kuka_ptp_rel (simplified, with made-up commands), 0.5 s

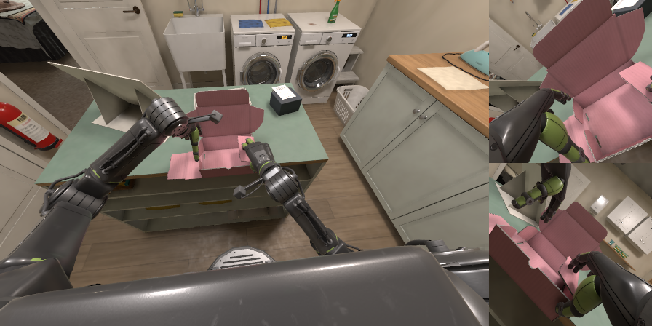R joints 3 14 -33 130 -15 -64 23, 445 -68 923, 50 5 -87, 83 25 49, 71, tips 15 4 125, 24 90 125, 6 89 125, -10 40 66, -21 39 59. L joints 53 29 -51 114 32 -102 58, 493 115 969, -4 0 -100, -100 -4 4, 96, tips 14 20 120, 24 -106 124, 7 -107 125, -10 -40 66, -22 -39 60. Torso joints 443. Base. Head -6 55. Camera 94 -8 1402, 57 -6 -82, -11 -99 0

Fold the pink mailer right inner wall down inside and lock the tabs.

R: GRIP(68.6)
L: PTP_REL {A1 -2.10, A2 -0.74, A3 -1.34, A4 -3.24, A5 -1.84, A6 2.66, A7 0.00}
